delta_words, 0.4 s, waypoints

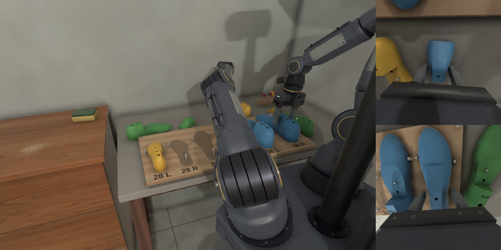R 381 432 791, -10 99 -3, 95 10 28, 66. L 156 483 996, -2 99 10, -98 0 -19, 53. Base. Camera 499, -2 49 87, 100 3 0

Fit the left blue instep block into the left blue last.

R up 26 L right 2 up 32 near 6 ccw 4 close 10 B500500500
